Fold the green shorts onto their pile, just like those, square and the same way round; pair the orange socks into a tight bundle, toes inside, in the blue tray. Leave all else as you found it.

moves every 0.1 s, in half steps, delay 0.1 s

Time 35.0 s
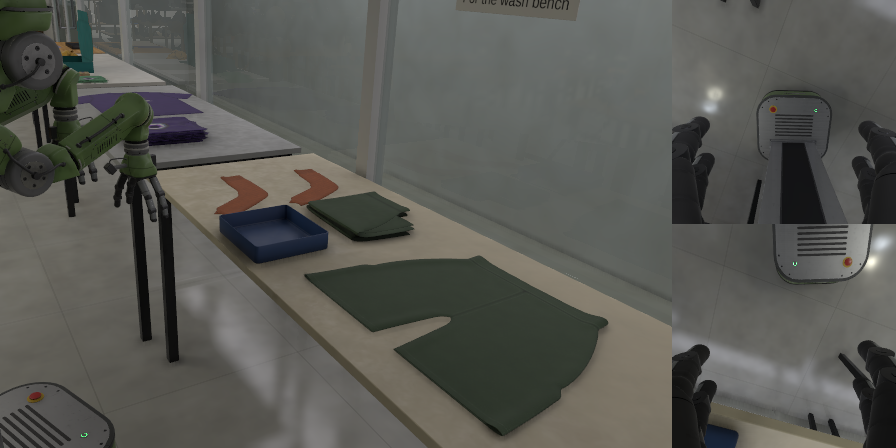C522 R382640606500600500419500558127t518426647i518574647m482574647r482426647e342599544 L326629637500600500581500442126t518574647i518426647m482426647r482574647e261592606

hold
R500494500 L499494499
R500480500e500482500 L499480499e500482500
R499464499e500466500 L500464500e500464500
R499450499e500454500 L500450500e501454501
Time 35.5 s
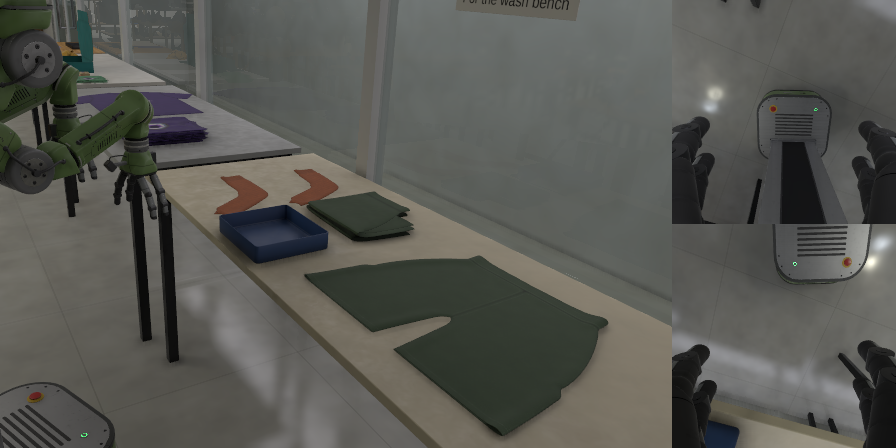C522 R382637606500600500419500558127t518426647i518574647m482574647r482426647e342597544 L326626637500600500581500442126t518574647i518426647m482426647r482574647e260591606

R499448499e500450500 L499448499e501454501
R499450499e500452500 L499450499e500454500
R499462499e499460499 L499460499e499456499
R500474500e499468499 L500474500e499468499
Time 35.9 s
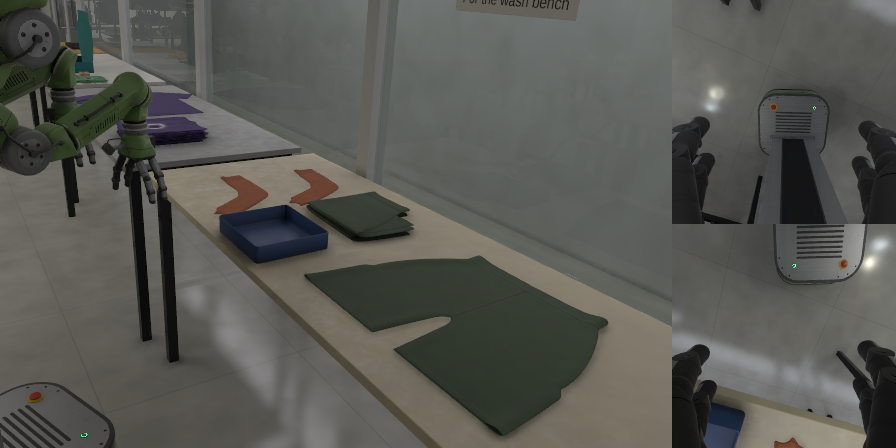C522 R382627606500600500419500558127t518426647i518574647m482574647r482426647e342587544 L326615637500600500581500442126t518574647i518426647m482426647r482574647e261581606

hold
hold
hold
hold
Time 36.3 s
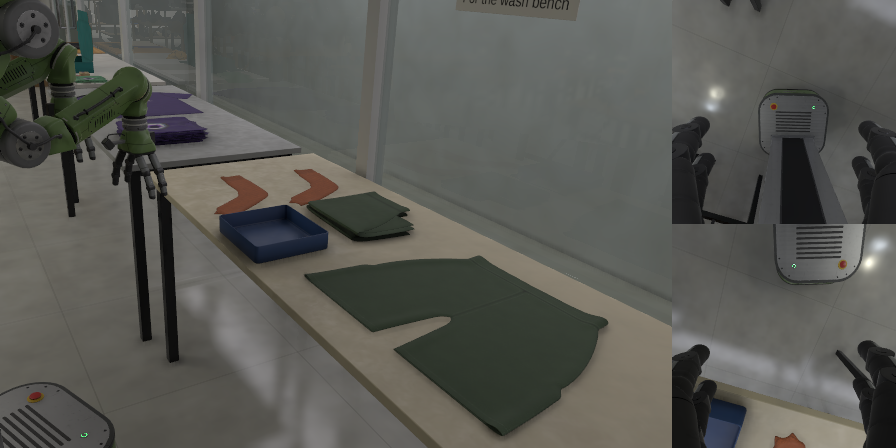C522 R382625606500600500419500558127t518426647i518574647m482574647r482426647e342583544 L326613637500600500581500442126t518574647i518426647m482426647r482574647e261577606

R499498499
B500500499
B500500494
B500500485
B500500475
B500500467
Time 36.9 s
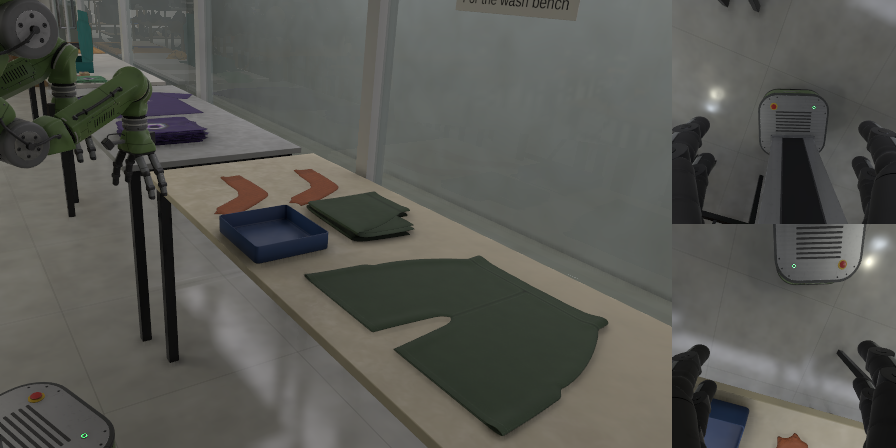C522 R383625605500600500420500560127t518426647i518574647m482574647r482426647e341583543 L328613636500600500580500440126t518574647i518426647m482426647r482574647e261577607

B500500459
B500500451
B500500444
B500500437
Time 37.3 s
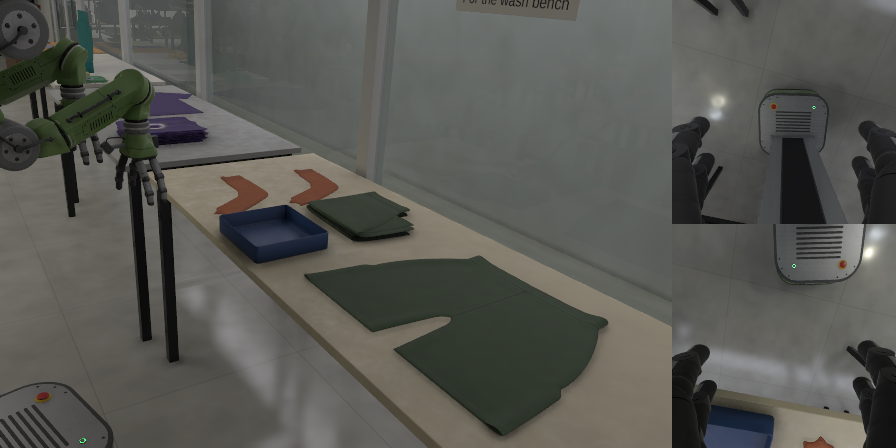C522 R387625594500600500427500569127t518426647i518574647m482574647r482426647e339583538 L336613632500600500573500431126t518574647i518426647m482426647r482574647e267577611

B500500431
B500500427
B500500423
B500500419
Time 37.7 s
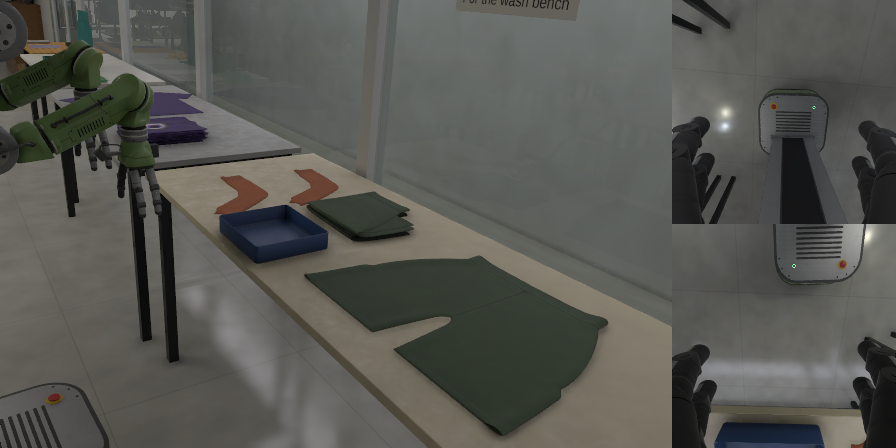C522 R391625575500600500442500582127t518426647i518574647m482574647r482426647e333583530 L348613622500600500558500418126t518574647i518426647m482426647r482574647e276577615

B500500416
B500500416
B500500415
B500500416
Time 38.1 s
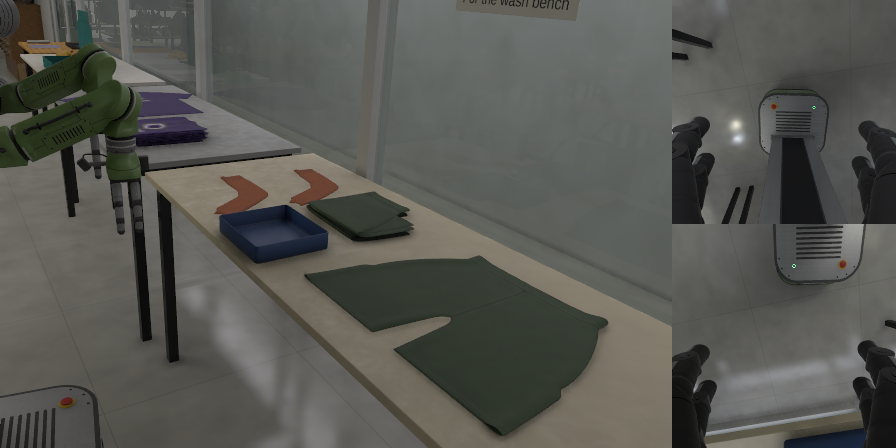C522 R391625552500600500464500593127t518426647i518574647m482574647r482426647e323583522 L361613608500600500536500407126t518574647i518426647m482426647r482574647e289577618

B500500418
B500500420
B500500425
B500500428
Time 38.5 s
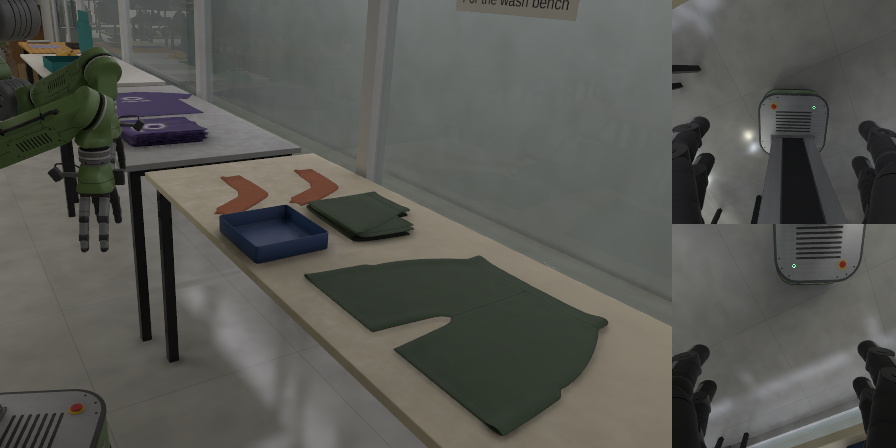C522 R385625529500600500487500599127t518426647i518574647m482574647r482426647e312583516 L370613590500600500513500401126t518574647i518426647m482426647r482574647e303577618

B500500433
B500500440
B500500447
B500500455
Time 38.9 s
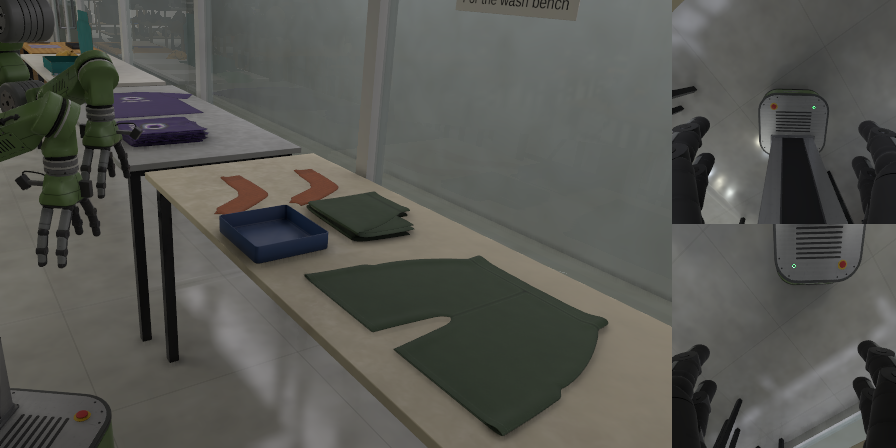C522 R376625512500600500507500600127t518426647i518574647m482574647r482426647e302583513 L373613575500600500493500400126t518574647i518426647m482426647r482574647e313577615

B500500462
B500500471
B500500479
B500500489
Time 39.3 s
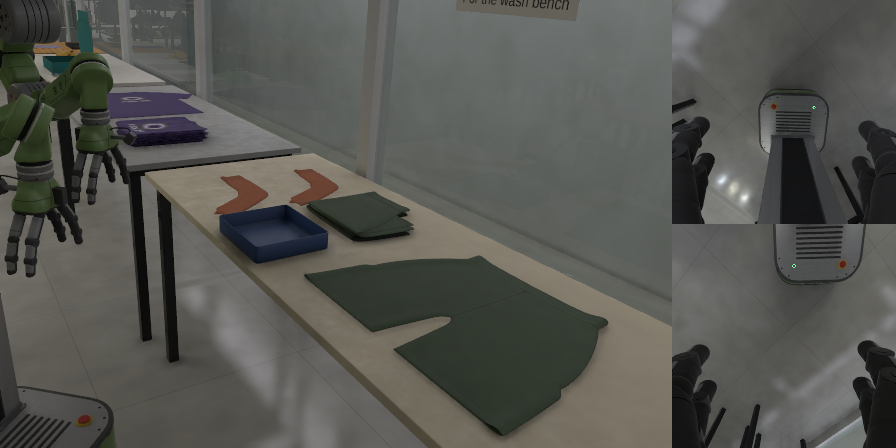C522 R370625502500600500519500598127t518426647i518574647m482574647r482426647e296583513 L374613566500600500481500402126t518574647i518426647m482426647r482574647e319577613

B501500496
B505501500
B511502501
B517503500
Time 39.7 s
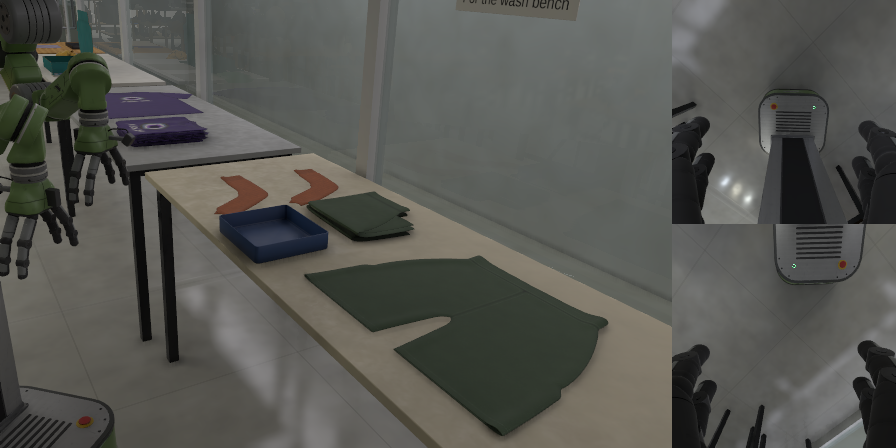C522 R369625501500600500521500598127t518426647i518574647m482574647r482426647e296583513 L374613564500600500479500402126t518574647i518426647m482426647r482574647e321577612

B524503500
B530504500
B535506500
B540507500
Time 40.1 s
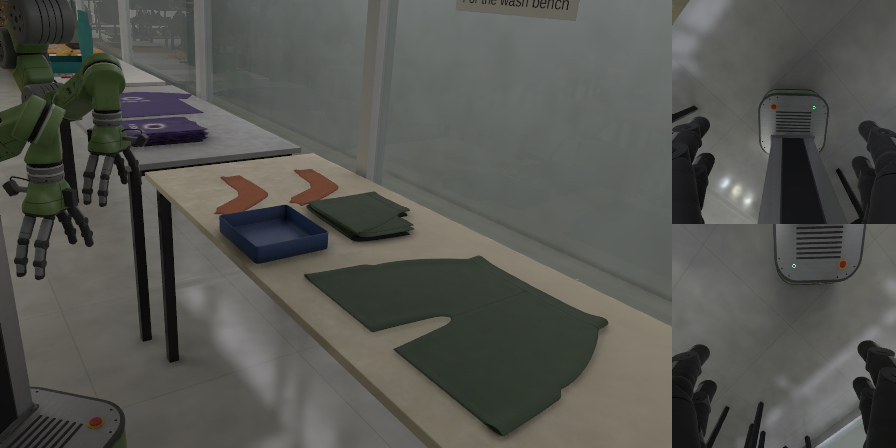C522 R378624501500600500521500598127t518426647i518574647m482574647r482426647e306583512 L384613564500600500479500402126t518574647i518426647m482426647r482574647e330577611

B545507500
B549507500
B553508499
B557509500
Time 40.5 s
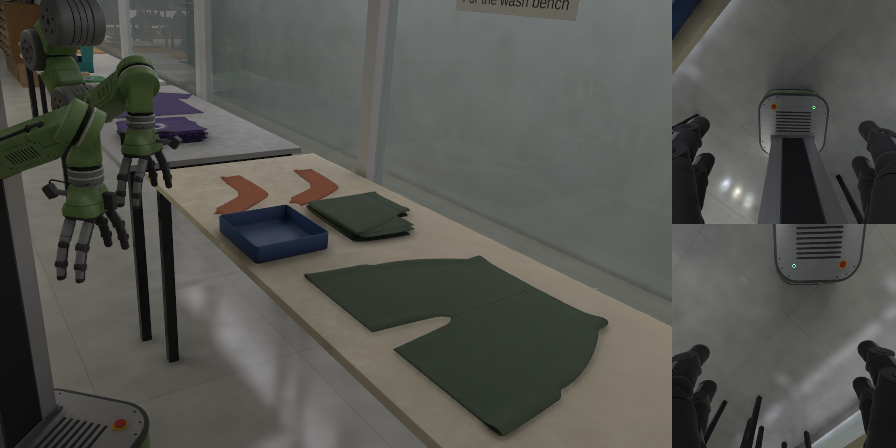C522 R397625500500600500521500598127t518426647i518574647m482574647r482426647e324583511 L403613563500600500479500402126t518574647i518426647m482426647r482574647e349577611

B560509500
B563510500
B564510499
B565510500
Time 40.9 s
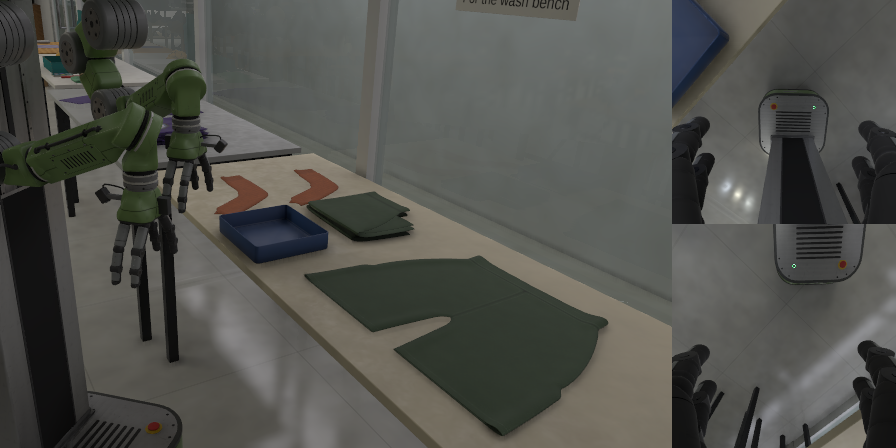C522 R423625498500600500521500598127t518426647i518574647m482574647r482426647e350583510 L428613561500600500479500402126t518574647i518426647m482426647r482574647e374577609

B566510500
B567510500
B566510500
B565510500
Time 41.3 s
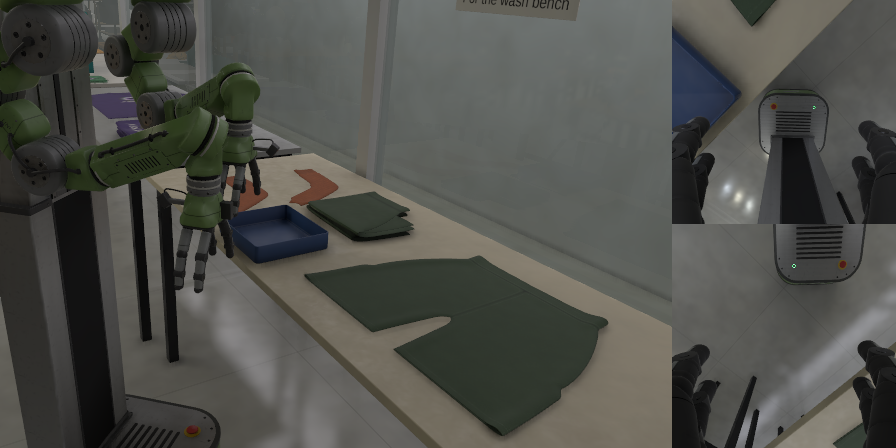C522 R447625497500600500521500598127t518426647i518574647m482574647r482426647e378583508 L453613560500600500479500402126t518574647i518426647m482426647r482574647e402577608

B562510500
B560510499
B558509500
B554508500
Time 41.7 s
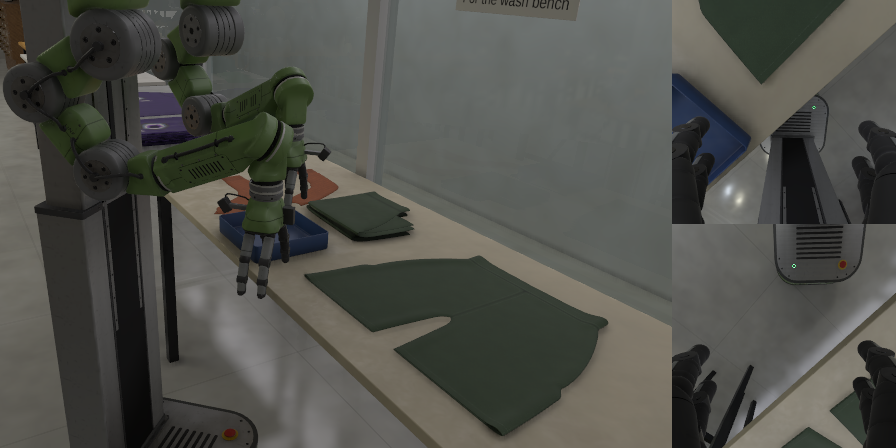C522 R478625495500600500521500598127t518426647i518574647m482574647r482426647e405583507 L484613558500600500479500402126t518574647i518426647m482426647r482574647e429577606

B550508500
B546507499
B541506500
B536505500
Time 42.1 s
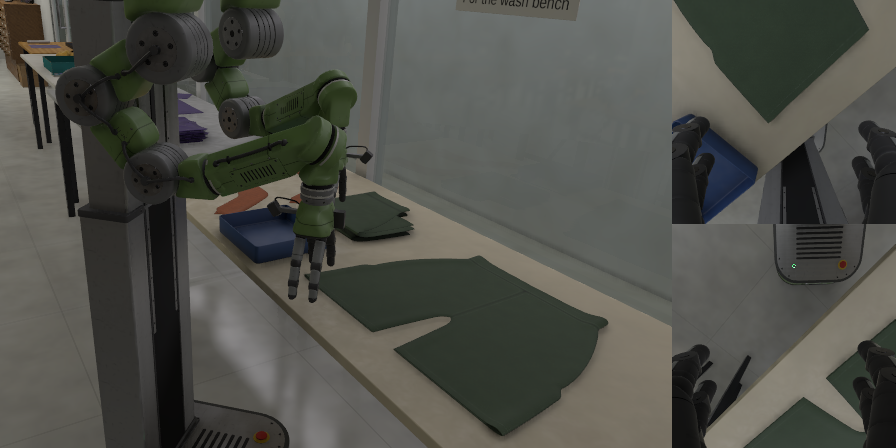C522 R500625494500600500521500598127t518426647i518574647m482574647r482426647e427583506 L506613557500600500479500402126t518574647i518426647m482426647r482574647e451577605

B530505500
B525504500
B518503500
B512502500
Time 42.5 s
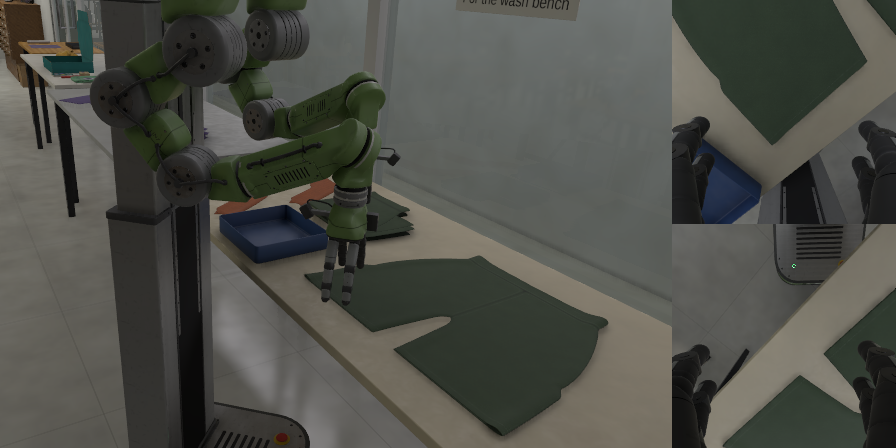C522 R513625493500600500521500598127t518426647i518574647m482574647r482426647e440583505 L519613556500600500479500402126t518574647i518426647m482426647r482574647e465577604

hold
hold
hold
hold
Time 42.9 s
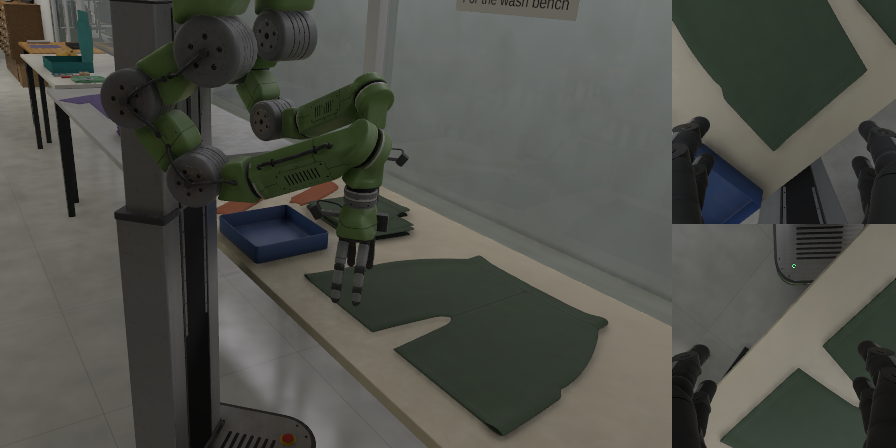C522 R517625493500600500521500598127t518426647i518574647m482574647r482426647e443583505 L522613556500600500479500402126t518574647i518426647m482426647r482574647e468577604

hold
hold
E504504
E520523
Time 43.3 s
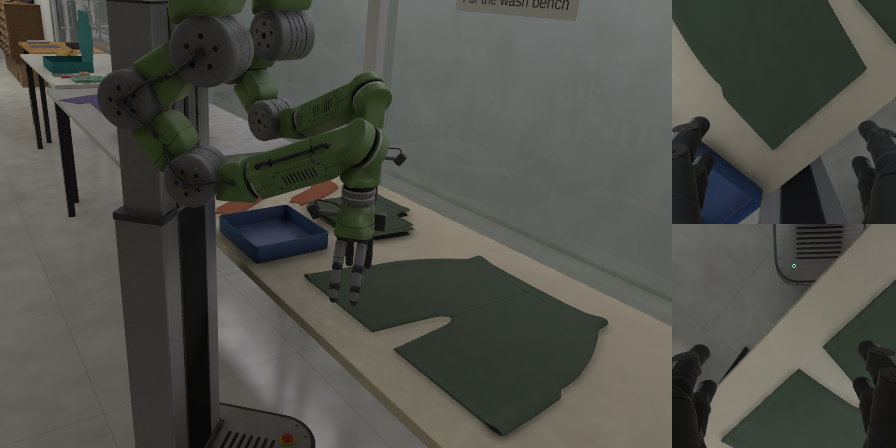C522 R516625493500600500521500598127t518426647i518574647m482574647r482426647e443583505 L522613556500600500479500402126t518574647i518426647m482426647r482574647e468577604

E545551
E565575
E569579
E553560
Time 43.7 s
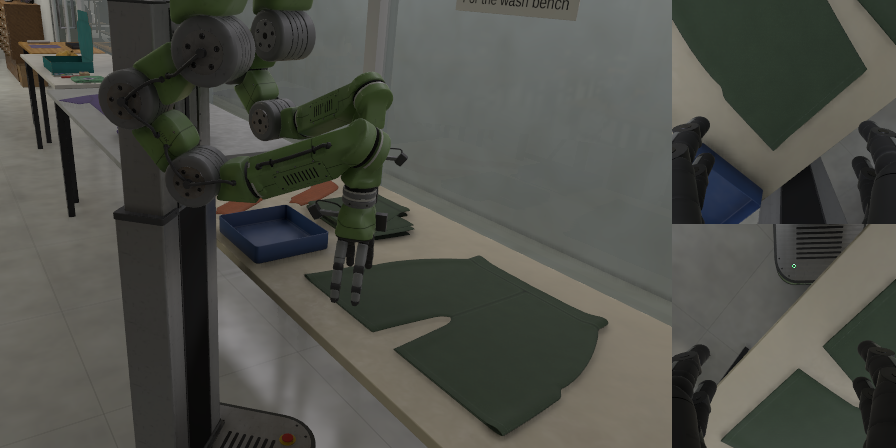C522 R516625493500600500521500598127t518426647i518574647m482574647r482426647e443583505 L522613556500600500479500402126t518574647i518426647m482426647r482574647e468577604

hold
hold
hold
hold
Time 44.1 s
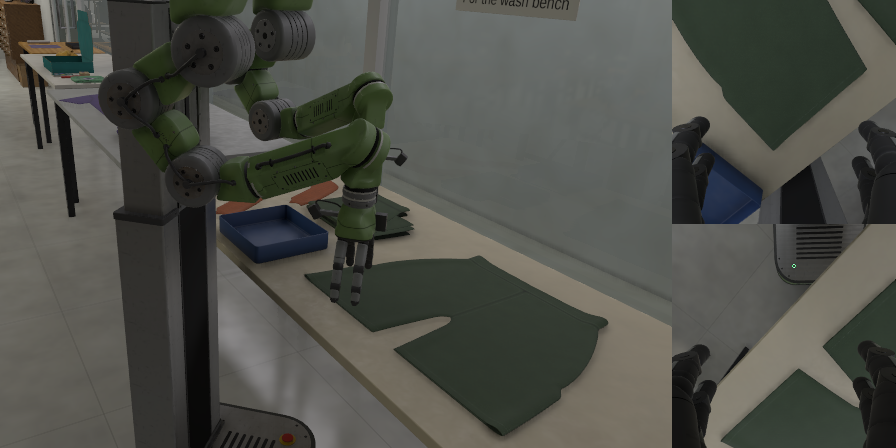C522 R516625493500600500521500598127t518426647i518574647m482574647r482426647e443583505 L522613556500600500479500402126t518574647i518426647m482426647r482574647e468577604

hold
hold
R497500512500502500500t500501500i500499500m500499500r500501500 L515502511500492500500t500499500i500501500m500501500r500499500
R496500526500506500500t500504501i500494502m500494502r500506502e496500498 L529506520500486500500t500496501i500506502m500506502r500494502e509514489
R496500534500508500500t500502500i500498500m500498500r500502500 L538508526500482500500t500498500i500502500m500502500r500498500
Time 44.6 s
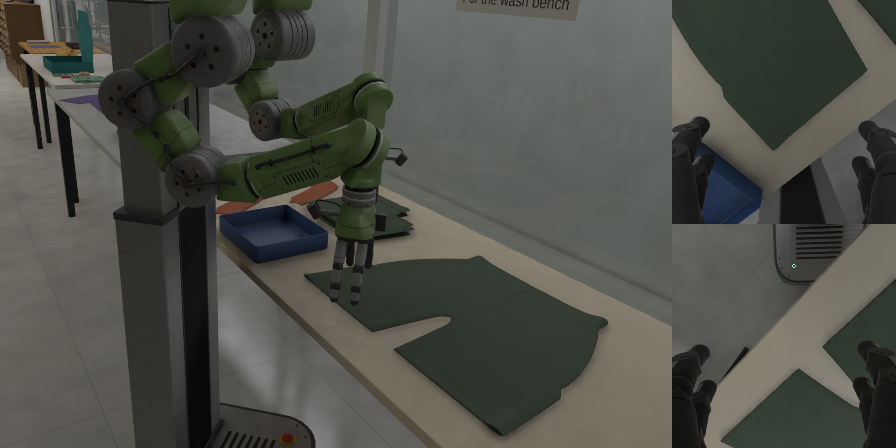C522 R516625494500600500521500598127t518426647i518573647m482573647r482427647e443583505 L523613557500600500481500402126t518574647i518426647m482426647r482574647e468577604

R496500534500508500500t500505502i500492503m500492503r500508503 L542508528500480500500t500494502i500509503m500509503r500491503
R494500536500508500500t500515504i500477505m500477505r500523505 L546506529500478500500t500485504i500523505m500523505r500477505
R492502541500510500500t500503499i500498499m500498499r500502499 L548510531500476498500t500497499i500502499m500502499r500498499
R494500542502510500500 L550510533502474498500t500498500i500503500m500503500r500497500
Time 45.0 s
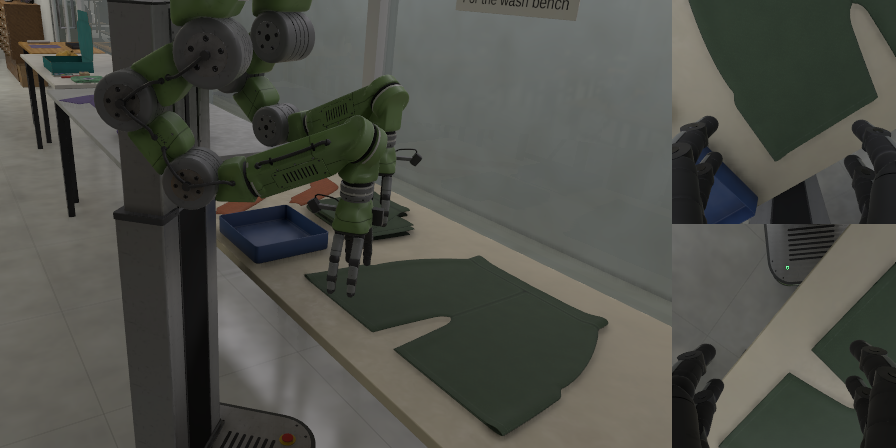C522 R515625501500600500527500596113t518434649i518563650m482563650r482437650e441584504 L532615562499600500496500400112t518565649i518437650m482437650r482563650e471579601

R495502544502510500500t500499499i500501499m500501499r500499499 L552510535502472498500t500490501i500515501m500515501r500485501
R493504547500512500500t500498499i500505498m500505498r500495498 L554512535500470500500t500501498i500496497m500496497r500504497
R493504547500512500500t500505500i500497500m500497500r500503500 L554512535500470500500t500496499i500505499m500505499r500495499
R493504547502512500500t500516501i500481501m500481501r500519501 L554512537500470498500t500505497i500488496m500488496r500512496
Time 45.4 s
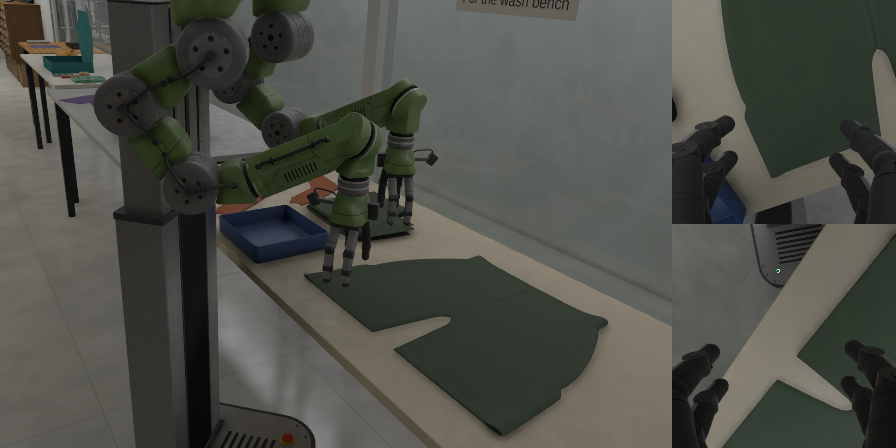C522 R514626510500600500535500594112t518435648i518562649m482562649r482438649e441586502 L543618570500600500516500401094t518558649i518448650m482448650r482552650e477581598

R493506549502512500500t500505500i500500499m500500499r500500499 L556514537500468498500t500496499i500500499m500500499r500500499e536504494
R491508551500514500500t500499499i500502498m500502498r500498498e504506496 L556514537502466498500t500489500i500512500m500512500r500488500e538500496
R491508549500514500500t500500499i500500499m500500499r500500499e504498496 L554514537502466498500t500497500i500499499m500499499r500501499e538498498
R491508549502514500500t500497499i500502499m500502499r500498499 L554516537500466498500t500500499i500497499m500497499r500503499
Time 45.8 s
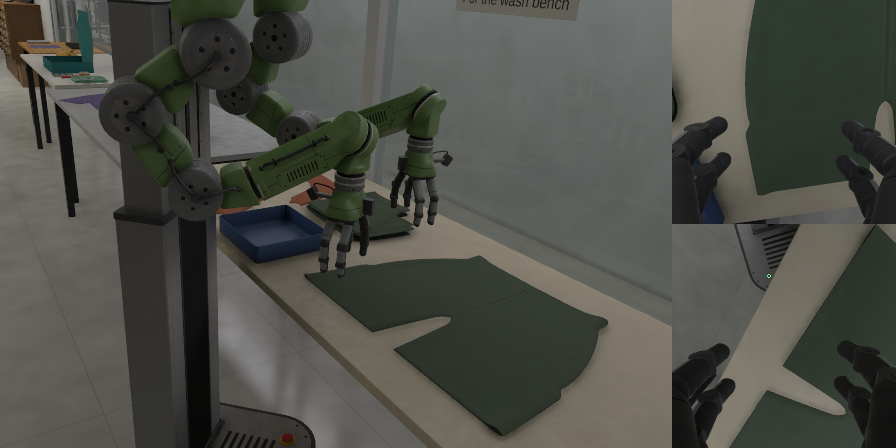C522 R513627520500600499544501590101t518442648i518558648m482558648r482442648e442588501 L555621577499600500539500408096t518556647i518444648m482444648r482556648e485582596

R493508549502514500500t500503499i500498499m500498499r500502499 L552518535500464498500t500502499i500497498m500497498r500503498
R491510551502514500500t500503500i500499500m500499500r500501500 L552518535500464498500t500496500i500509500m500509500r500491500
R491512549500514500500t500513501i500485501m500485501r500515501 L550518533502464498500t500499500i500500499m500500499r500500499
R491512547500514500500t500501500i500499500m500499500r500501500 L548516533502462498500t500498500i500502500m500502500r500498500
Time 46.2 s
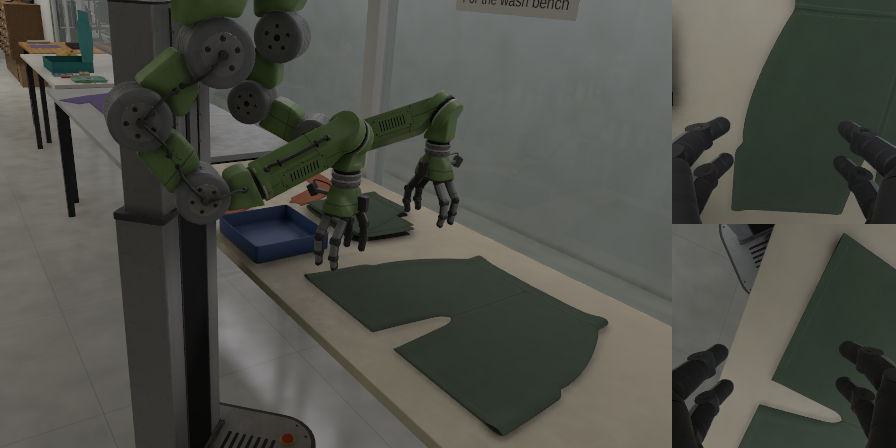C522 R511629531500600500553500585097t518444647i518557647m482557647r482443647e445590500 L567625585499600500561500421093t518554647i518446647m482446647r482554647e495584596

R491512547502514500500t500501499i500498499m500498499r500502499e514506503 L546518529500462500500t500492500i500510500m500510500r500489500
R489512547502514500500i500499499m500499499r500501499e512502503 L544518529500462498500t500499500i500502500m500502500r500498500e526506502
R489512545502516500500t500502500i500498499m500498499r500502499 L540518528500462498500t500498500i500504500m500504500r500496500
R491512543502516500500t500504501i500496500m500496500r500504500 L538518526500462498500t500499500i500501500m500501500r500499500
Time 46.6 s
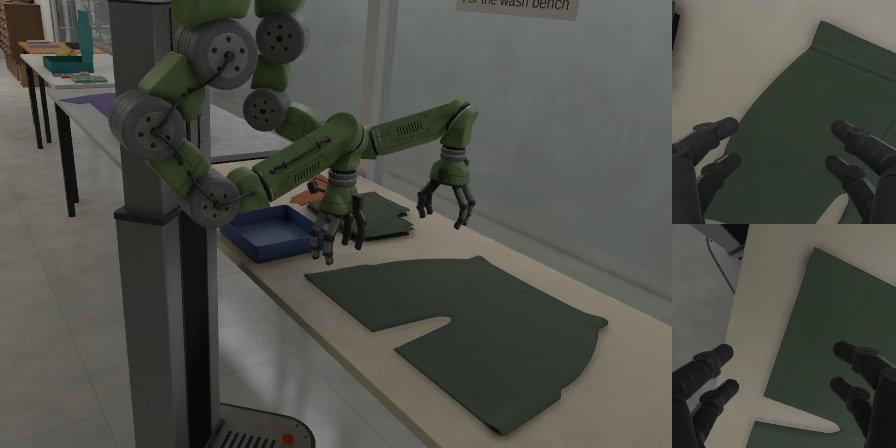C522 R510632541500600499562501579088t518448646i518551647m482551647r482449647e448591501 L578629591499600500581500441080t518549647i518453647m482453647r482547647e503586597

R490514541502514500500t500505500i500496500m500496500r500504500 L535520524500462500500i500504500m500504500r500496500
R490514541500514500500i500495500m500495500r500505500 L531520522502462500500t500496500i500504500m500504500r500496500
R492514539500514500500t500505500i500495500m500495500r500505500e513508511 L529520520502462498500t500496500i500505500m500505500r500496500e514502503
R490514537502516500500t500502500i500495500m500495500r500505500 L525520517500462498500i500505500m500505500r500496500
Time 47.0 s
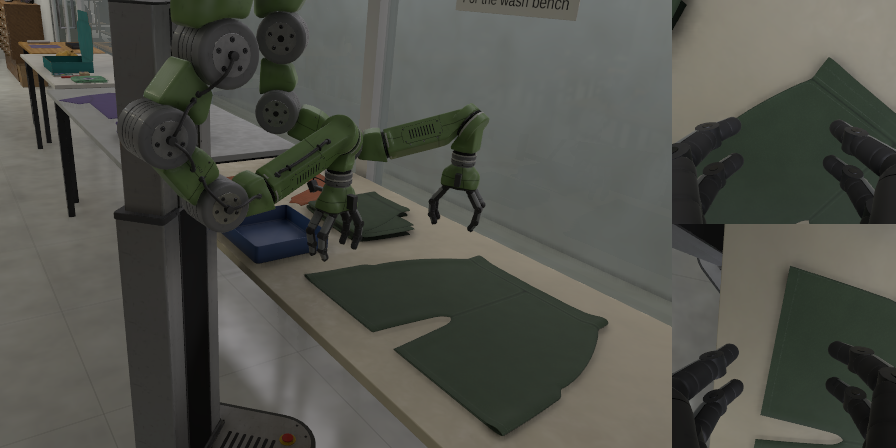C522 R508635550500600500570500571078t518453647i518547647m482547647r482453647e451594503 L586634597499600500594501466077t518547647i518455647m482455647r482545647e511586599

R490514535502514500500t500504500i500495500m500495500r500505500 L521520515500464498500t500497500i500505500m500505500r500495500
R490514533502512500500i500495500m500495500r500505500 L517520513500466498500t500496500i500504500m500504500
R490516531500512500500t500504500i500495500m500495500r500505500 L515520511500470500500t500495500i500504500m500504500r500496500
R492516531500510500500t500505500 L515520509502476500500t500495500
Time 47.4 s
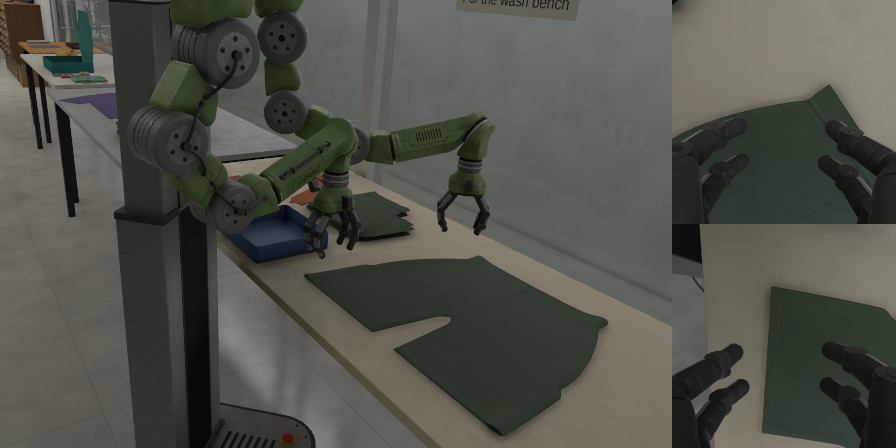C522 R506638558500600500577500564068t518457647i518541647m482541647r482459647e454596505 L591638600500600500600500492067t518543647i518460647m482460647r482540647e515587600

R492516529502508500500t500506500i500492499m500492499r500508499 L512520507502482498500t500493499i500510498m500510498r500490498
R492518527502506500500t500515497i500478495m500478495r500522495 L512520507500484498500t500485497i500522495m500522495r500478495
R491520525500506500500t500502500i500499500m500499500r500501500 L510518507500486500500t500498500i500502500m500502500r500498500
R491520523500506500500 L508518508500486500500i500493502m500493502r500506502
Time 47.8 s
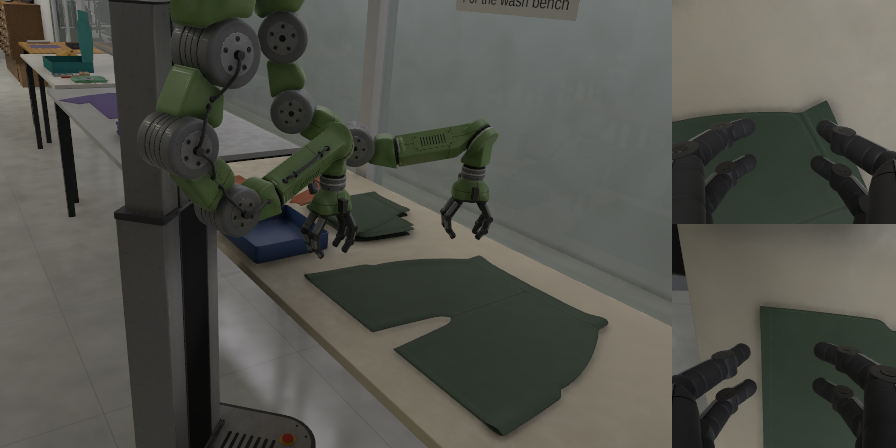C522 R505642564500600500581500559049t518466646i518530645m482530645r482470645e456599508 L594643602500600500600500507046t518533646i518471645m482471645r482530645e517588601

R491520521502506500500t500497501i500509502m500509502r500491502 L508520506500486498500t500504501i500491502m500491502r500509502
R491520519502504500500t500499501i500504501m500504501r500496501 L506520504500486498500t500502501i500495501m500495501r500504501
R493520518500504498500t500501500i500501500m500501500r500499500 L506516504500488500500t500500501i500499500m500499500r500501500
R493520516500504498500 L502516504500488500500
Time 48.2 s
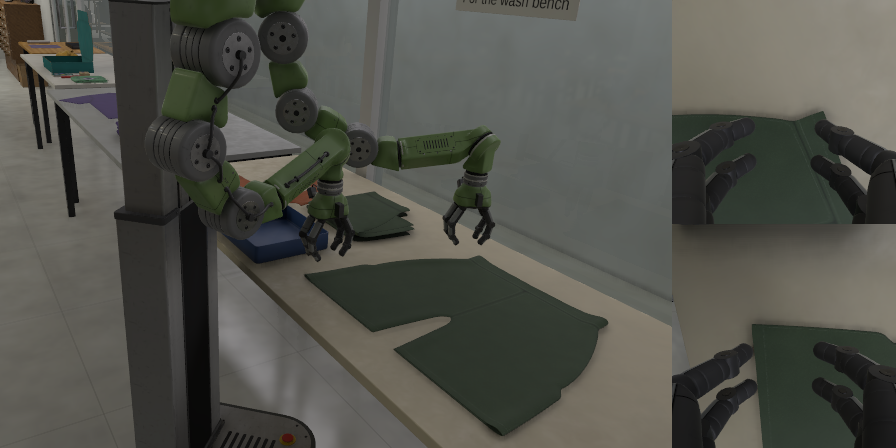C522 R504647569499600500583500555053t518465647i518534647m482534647r482466647e457601510 L596648604500600500598500518052t518534646i518466647m482466647r482534647e519589601

R493518514502504500500i500499500m500499500r500501500 L502516504500488498500t500499500i500501500m500501500r500499500
R493518512502504500500 L502516502500488498500
R495516510500504500500 L500514500502490500500t500498500
R494516508500504500500t500504499i500494499m500494499r500506499 L498512498502492500500t500499500i500501500
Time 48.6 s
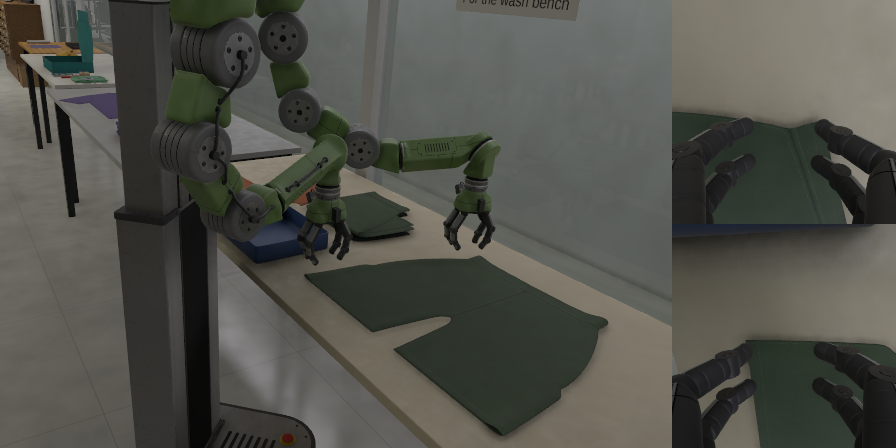C522 R503651572500600500585500553052t518466647i518534647m482534647r482466647e457603511 L598652605500600499596500526052t518534647i518466647m482466647r482534647e520589602

R494512508t500501500i500499500m500499500r500501500 L500510500500492500500
R496506504502502500500
L498500500
R498500498
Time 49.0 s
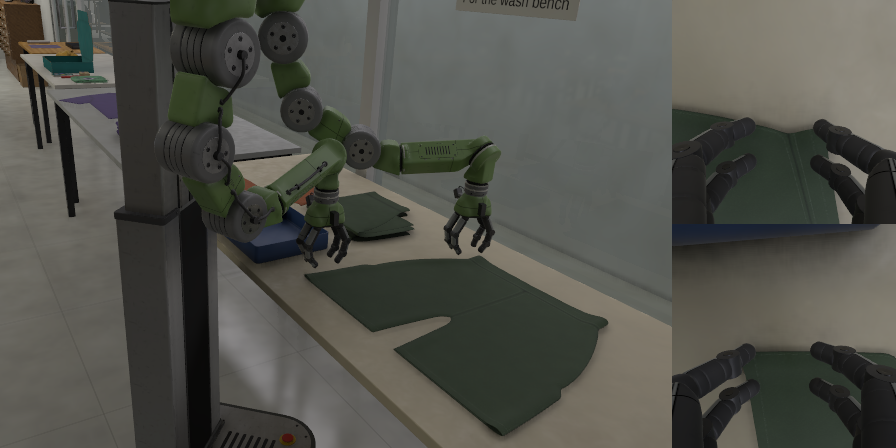C522 R502654574500600500586500551049t518467646i518532646m482532646r482468646e458603512 L598654605500600500595501532050t518533647i518467647m482466647r482533647e521590602

hold
Le498510498
hold
R498498498 L498498498
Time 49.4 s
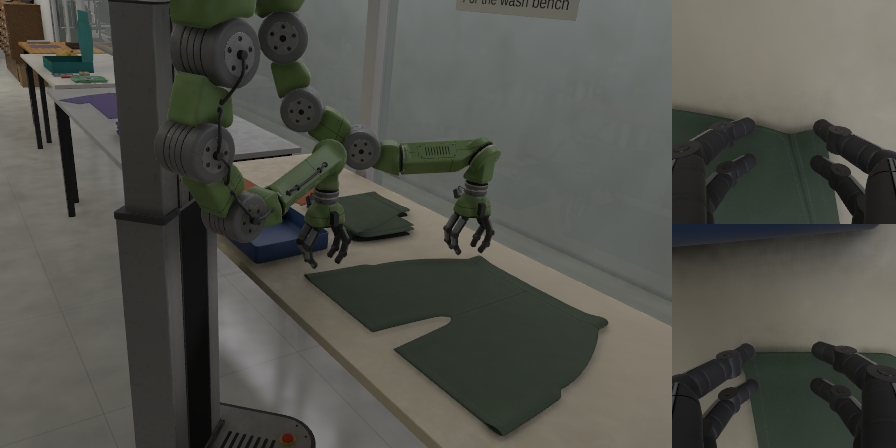C522 R502654574500600500586500551050t518467646i518532647m482532647r482468647e458603512 L598654605500600500595500532050t518533647i518467647m482466647r482533647e521590602

R496498498
hold
hold
hold
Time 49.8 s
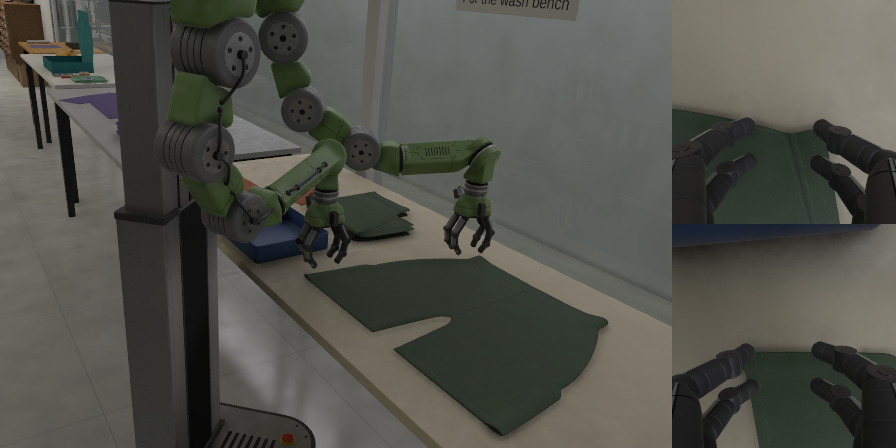C522 R502654574500600500586500551050t518467646i518532647m482532647r482468647e458603512 L598654605500600500595501531050t518533647i518467647m482466647r482533647e521591602

R498504498 L498502498
R498508498 L498506498
R498512498 L498512498
R498516498 L498514498
R498518498 L498514500
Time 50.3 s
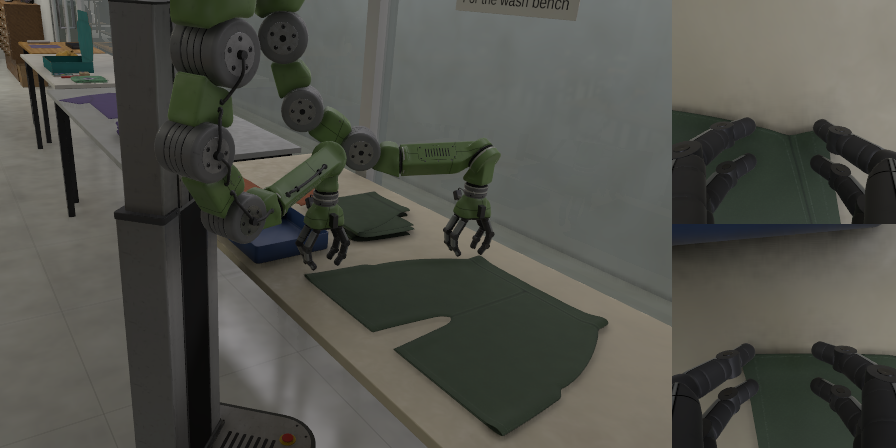C522 R502655574500600500586500550050t518467646i518532647m482532647r482468647e458604512 L598656605499600500595501532050t518533647i518467647m482466647r482533647e521591602

R498518500 L498514500
R500516500 L498516500
R498516498 L498514498
R498512498 L498512498
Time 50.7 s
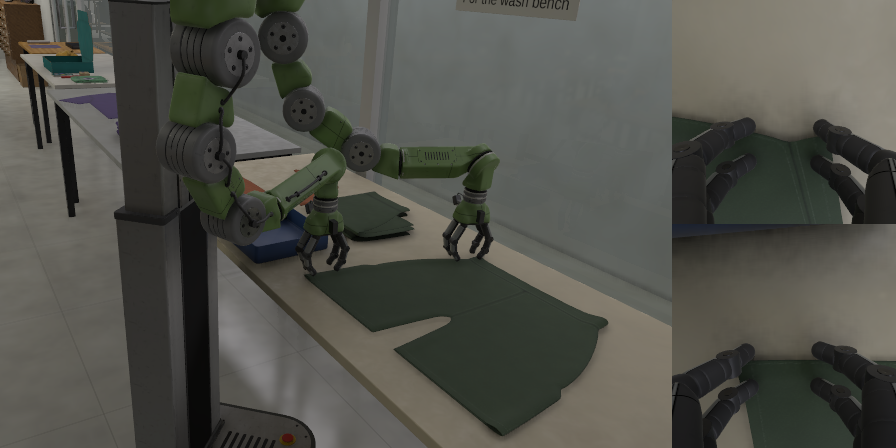C522 R502659574500600500586500551050t518467646i518532647m482532647r482468647e457605511 L598659605499600500595501531050t518533647i518467647m482466647r482533647e521591602

R498510498 L496508498
R498506498 L496506498
hold
Rm500501500 Lm500501500
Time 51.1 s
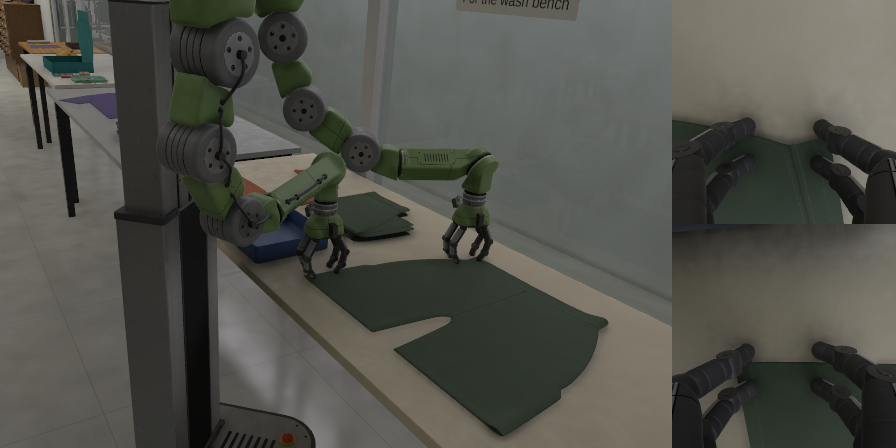C522 R502661574500600500586500551050t518467646i518532647m482532646r482467646e457605511 L598661605500600500595500532050t518533647i518467647m482467647r482533646e521592602

R498504498
Rt500502500i500498500m500499500r500501500 Lt500498500i500502500m500503500r500498501
R500504500t500504499i500494499m500494499r500506499 L494504498t500495499i500506499m500506499r500495500
R502504500500500500500t500502500i500498500m500498500r500502500 L492504496t500497500i500502500m500502500r500498501
R502504500t500504500i500495499m500495500r500505500 L492504496t500496499i500505499m500505499r500494499
R502502500t500511498i500484496m500484497r500516497 L490504497t500489497i500515496m500515496r500484496
